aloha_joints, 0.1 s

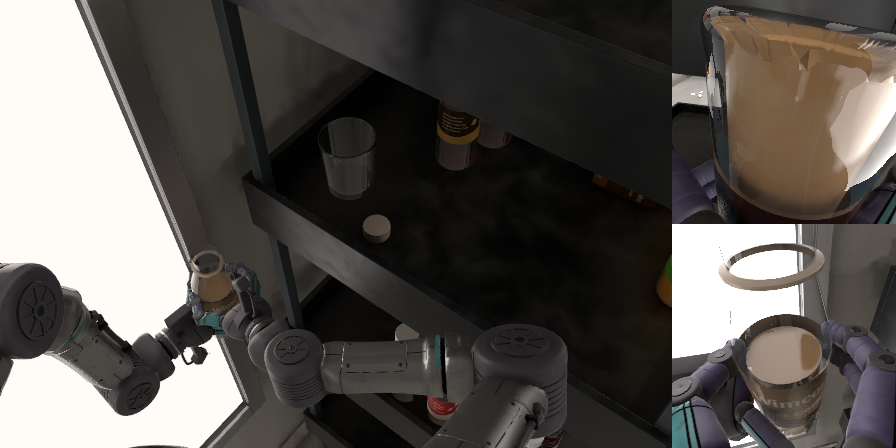R joints 59 44 89 123 -21 46 -2, 377 -21 1098, 80 56 -20, 57 -82 -2, 43, tips 0 -28 96, 8 26 97, -8 27 97. L joints 98 -12 10 95 -37 82 -95, 397 -41 1056, 64 -77 0, 77 64 0, 83, tips 0 73 79, 8 -71 82, -8 -72 81. Torso joints 483. Camera -86 -173 1771, 62 0 -78, -9 -99 -7
[1.715, -0.202, 0.182, 1.652, -0.645, 1.430, -1.653, 1.00, 0.000, 0.073, 0.079, 0.008, -0.071, 0.082, -0.008, -0.072, 0.081, 1.029, 0.762, 1.562, 2.154, -0.362, 0.805, -0.030, 0.52, 0.000, -0.028, 0.096, 0.008, 0.026, 0.097, -0.008, 0.027, 0.097, 0.483]

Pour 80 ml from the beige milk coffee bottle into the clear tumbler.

[1.715, -0.201, 0.182, 1.653, -0.645, 1.430, -1.653, 1.00, 0.000, 0.073, 0.079, 0.008, -0.073, 0.080, -0.008, -0.073, 0.080, 1.104, 0.785, 1.563, 2.199, -0.271, 0.821, -0.057, 0.34, 0.000, 0.011, 0.075, 0.008, -0.009, 0.082, -0.008, -0.008, 0.082, 0.483]
